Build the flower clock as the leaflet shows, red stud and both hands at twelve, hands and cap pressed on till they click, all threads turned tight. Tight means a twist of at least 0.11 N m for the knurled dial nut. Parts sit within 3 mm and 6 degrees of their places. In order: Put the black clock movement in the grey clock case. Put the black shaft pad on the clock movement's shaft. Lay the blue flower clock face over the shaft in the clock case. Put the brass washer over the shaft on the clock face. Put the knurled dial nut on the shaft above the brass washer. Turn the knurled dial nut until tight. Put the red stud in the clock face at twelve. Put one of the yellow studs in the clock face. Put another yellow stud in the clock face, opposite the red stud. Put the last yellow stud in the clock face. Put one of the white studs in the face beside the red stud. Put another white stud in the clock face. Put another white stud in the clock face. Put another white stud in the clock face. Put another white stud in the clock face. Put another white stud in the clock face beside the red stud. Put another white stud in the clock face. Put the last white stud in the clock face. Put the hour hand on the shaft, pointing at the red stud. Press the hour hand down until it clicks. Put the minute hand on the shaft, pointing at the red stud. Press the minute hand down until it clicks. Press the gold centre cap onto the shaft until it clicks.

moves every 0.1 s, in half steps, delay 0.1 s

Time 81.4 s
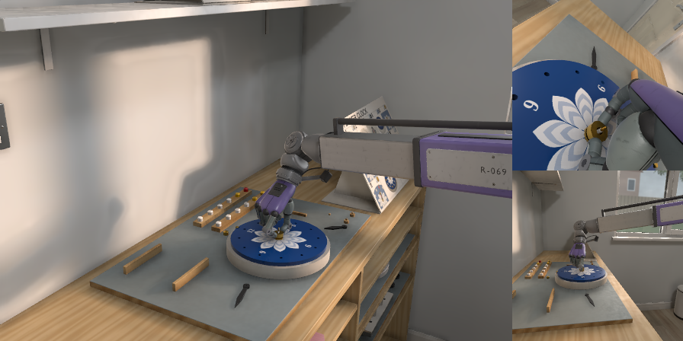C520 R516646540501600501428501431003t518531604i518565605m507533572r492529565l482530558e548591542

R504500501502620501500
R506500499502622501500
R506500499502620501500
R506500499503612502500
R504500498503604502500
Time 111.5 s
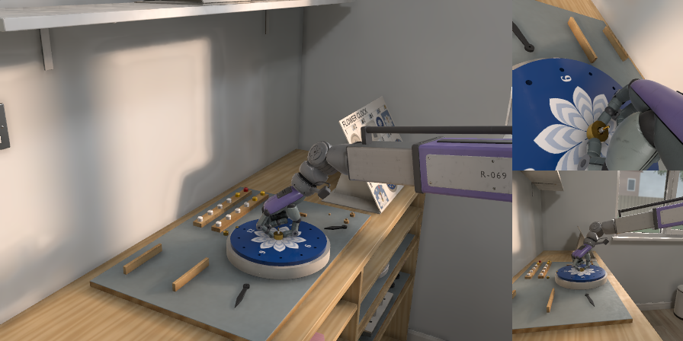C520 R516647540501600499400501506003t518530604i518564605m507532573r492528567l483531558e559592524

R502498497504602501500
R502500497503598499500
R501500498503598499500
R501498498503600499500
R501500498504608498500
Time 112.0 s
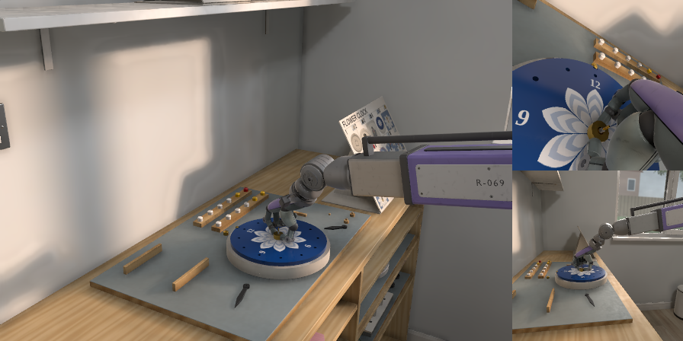C520 R517648540500600498446501584003t518530604i518564605m507532571r492528565l483531556e553591503

R501500498504616498500
R501498498502622497500
R500500500502622497500
R498500499502622497500
R498500499499620497500
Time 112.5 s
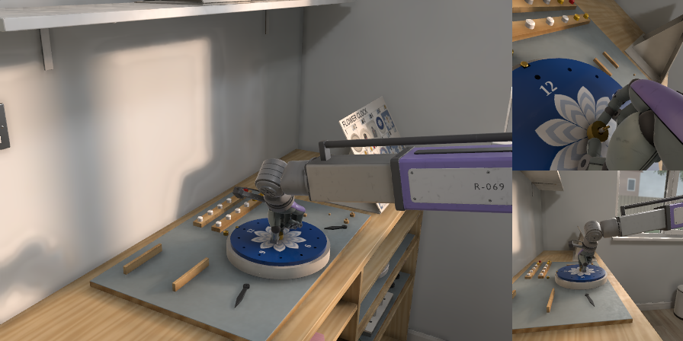C520 R517648539499600500544501590003t518530604i518564605m507532571r492528565l483531556e529592499

R498500499499622497500
R500498500498614496500
R500498500498578496500
R502498501497534498500
hold
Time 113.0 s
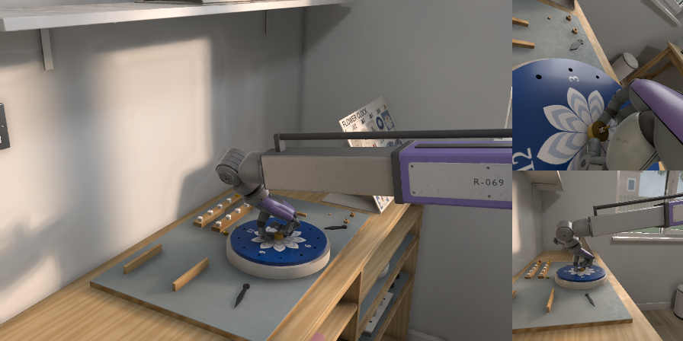C520 R516648539500600501599500515003t518530604i518564605m507532571r492528565l483531556e510593516

hold
Rt499504498i501494497m500500499
Rt500502499i501498499
Rt500499500i500501500m500500501r500501500
Rm500500501r500501500
Rt500498500r500499500
Ri500501500r500499500
Rt500497500i500503500
Rt500496500i499505500
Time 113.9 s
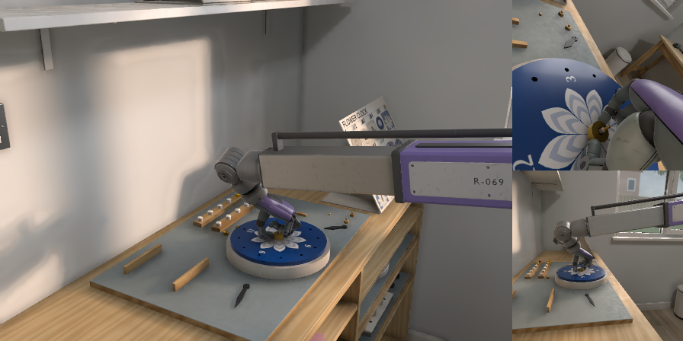C520 R516648539500600500599500512006t518528604i518566605m507532571r492528565l483531556e509593518

hold
Rt500499500i499503500
R503498499500494500500
R503500499500458500500
R503500499502416501500m500500501l500500501
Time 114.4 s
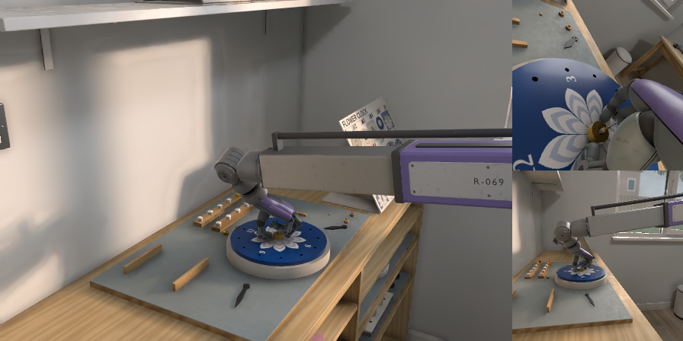C520 R516648539500600500599500513012t518525604i517571605m507532571r492528565l483531556e509593517

R504498501502392501500m500500502r500501502l500500502
R504498501500384500500i500500501m500500502
R504498501500384500500
R503500502501384503500l500500501
R503500502501384503500i500500501
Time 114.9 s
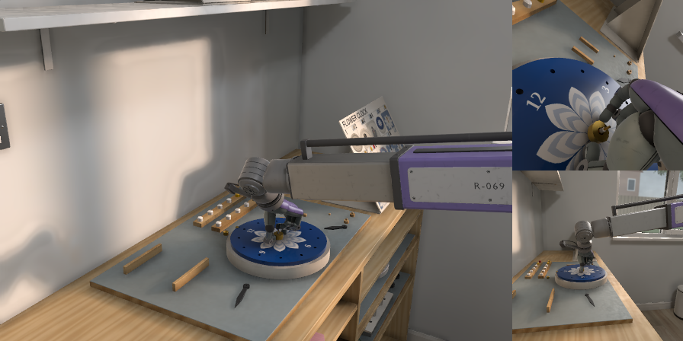C520 R517648539501600499552500585011t518525604i517571605m507532573r492529567l483531558e525592501

R502500501501386503500
R502500501501390503500
R502500501501394503500
R501500503501398503500
R501500503501402503500
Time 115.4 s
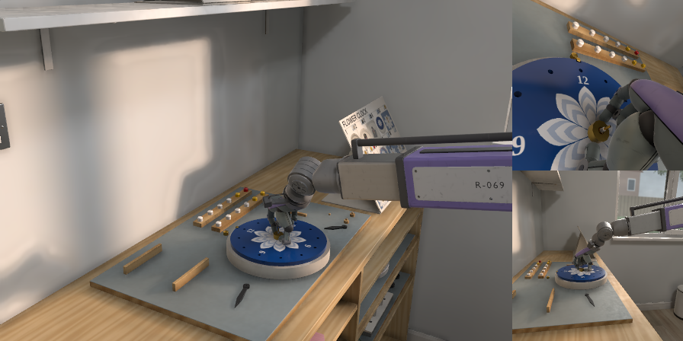C520 R517647539502600499457501590011t518525604i517570605m507532573r492529567l483531558e550591501

R499500504501402503500
R499500504498398503500
R498500503498392503500
R497500501499388502500
R497500501497384501500i500501501
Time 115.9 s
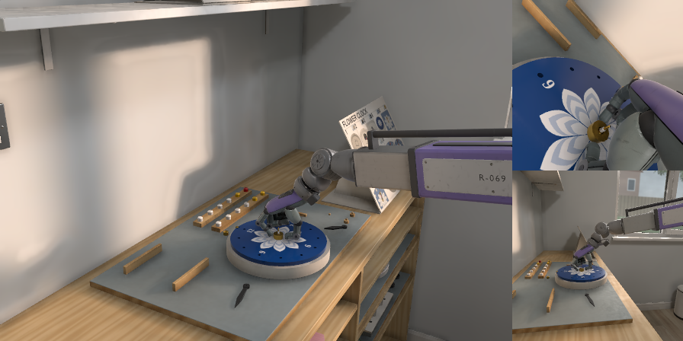C520 R516647540501600501402501522011t518525604i517570606m507532573r492529567l483531558e560591519

R497500501497384501500
R499500502497384501500
R498500499497384501500
R499500497497384498500i500502501
R499500497497384498500
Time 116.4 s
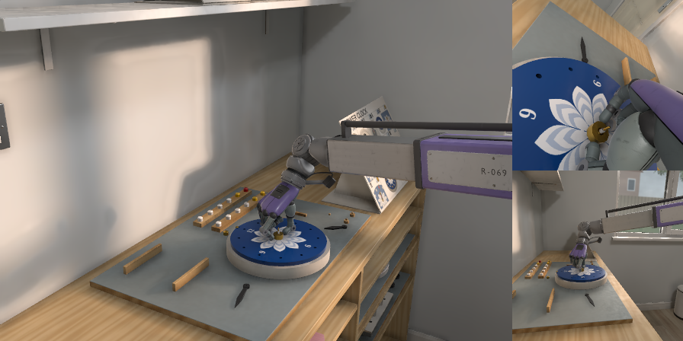C520 R515647540499600501431501427011t518525604i517570606m507532573r492529567l483531558e548592543

R501500498498394499500
R500500500498434499500
R502500501499476497500
Ri499500500
hold
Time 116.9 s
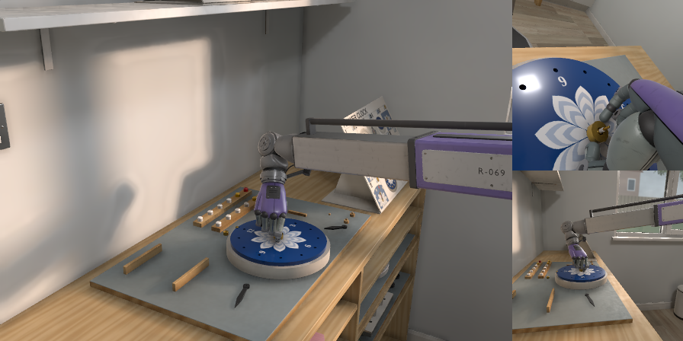C520 R515647540499600500494500400012t518525604i517572606m507532573r492529567l483531558e530593549

R501500498t499502500i500497499m499504514r499503511l499502512
Rt500505500i501494499
Rr499502508
Rt500503500i501495500
Ri501495500
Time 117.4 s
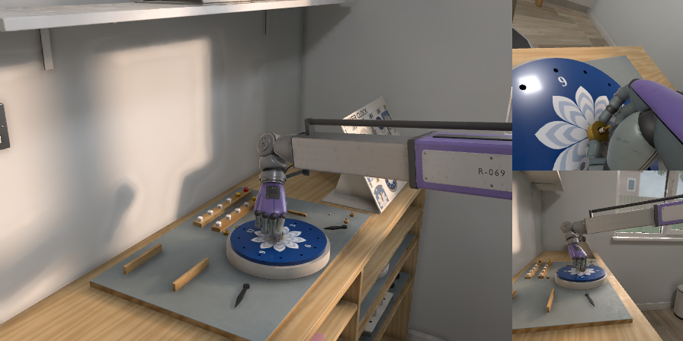C520 R515648539500600500494500400008t518529604i518568605m506536586r491531578l482532569e530593549

Rt500500499i501496499m500500499r500500499l501500500
Rt500506496i501491495m501499496r500499496l501499497
Rt501512494i502487492m501498496l502499496
R503498499500504500500t500508497i501492496m500498496r500499496
R503498499500524500500t501504498i501496498m500498496r500499496l502500496
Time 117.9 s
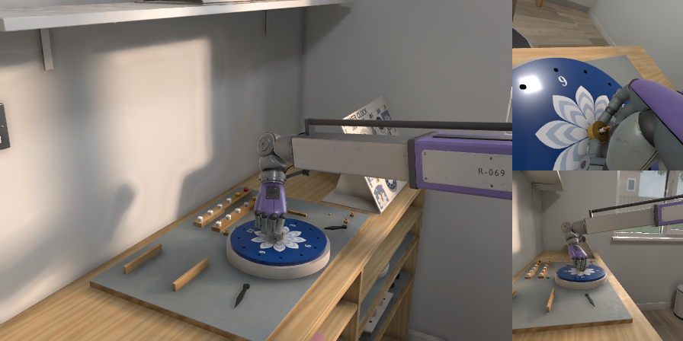C520 R515648540500600500494500400005t518529603i518564604m507535583r491531575l483531567e530593549

R502498501500550500500m500498496r500499496l501499496
R503498502502582501500m500499496r500499496l501499496
R503498502502602501500t500504498i501493497m500499496r500499496l501499496
R504498501499612502500t499506497i501492496m500499496r500499496
R504498501501614503500t499507497i501490496m500499496r500499496l500500497
